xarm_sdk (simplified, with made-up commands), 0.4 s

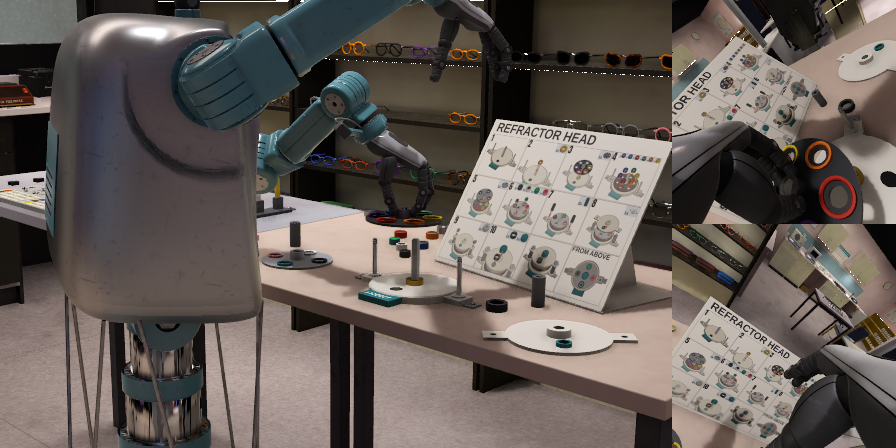R 526 13 1230, 0 0 -100, 100 0 0, 96, tips 15 -12 123, 21 106 124, 4 106 125. L 447 88 995, 0 -1 -100, -92 38 0, 18, tips 15 -30 124, 24 -63 126, 6 -63 125. Base. Camera -248 -1535 1340, 32 92 -21, 94 -33 0
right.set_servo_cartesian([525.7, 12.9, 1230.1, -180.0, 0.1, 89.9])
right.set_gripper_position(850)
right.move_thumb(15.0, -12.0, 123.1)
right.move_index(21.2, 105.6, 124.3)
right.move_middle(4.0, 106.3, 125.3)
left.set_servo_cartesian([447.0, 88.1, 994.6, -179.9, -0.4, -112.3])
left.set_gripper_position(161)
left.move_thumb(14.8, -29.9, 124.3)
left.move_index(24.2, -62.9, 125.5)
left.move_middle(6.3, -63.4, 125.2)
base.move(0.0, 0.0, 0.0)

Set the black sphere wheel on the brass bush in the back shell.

right.set_servo_cartesian([525.3, 13.1, 1230.2, -180.0, 0.0, 90.0])
left.set_servo_cartesian([442.3, 29.7, 986.1, -179.8, -0.3, -112.7])
left.set_gripper_position(31)
left.move_thumb(17.1, -51.1, 117.6)
left.move_index(22.1, -51.1, 121.6)
left.move_middle(6.0, -53.6, 121.3)
base.move(-0.1, -0.1, 0.0)
